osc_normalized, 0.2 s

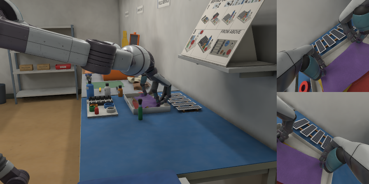R 855 224 51, -10 -1 -99, 99 9 -10, 0, tips 21 47 152, 30 65 154, 6 65 154. L 821 413 48, -11 0 -99, -99 1 11, 0, tips 22 -48 152, 30 -67 155, 6 -68 154. Base. Camera 512 -1118 455, 16 96 -25, 99 -17 -2

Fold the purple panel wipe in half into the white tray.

[0.008, -0.004, -0.002, 0.000, 0.000, 0.000, 1.00, 0.000, 0.000, 0.000, 0.000, 0.000, 0.000, 0.000, 0.000, 0.000, 0.002, -0.005, -0.001, 0.000, 0.000, 0.000, 1.00, 0.000, 0.000, 0.000, 0.000, 0.000, 0.000, 0.000, 0.000, 0.000, 0.000, 0.000, 0.000]
